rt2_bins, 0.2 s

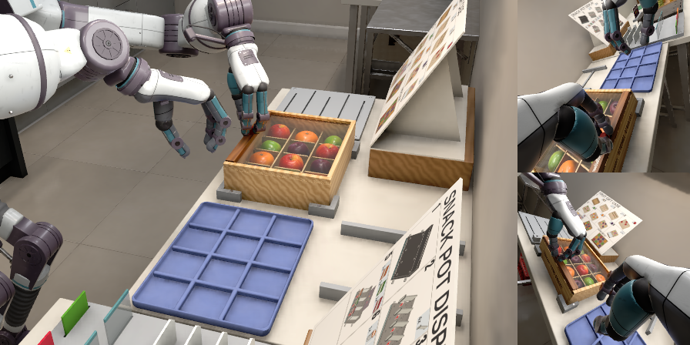R 745 -89 964, 14 10 -98, 81 57 17, 28, tips 21 34 153, 34 82 155, 9 82 154. L 769 134 903, 4 -5 -100, -70 71 -6, 5, tips 22 -43 153, 34 -67 155, 9 -71 155. Base. Camera 1154 -966 1459, -27 82 -50, 95 31 -1

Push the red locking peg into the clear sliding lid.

0 128 128 128 128 128 128 196 128 128 128 128 128 128 128 128 128 128 128 128 128 128 128 240 128 128 128 128 128 128 128 128 128 128 128 128
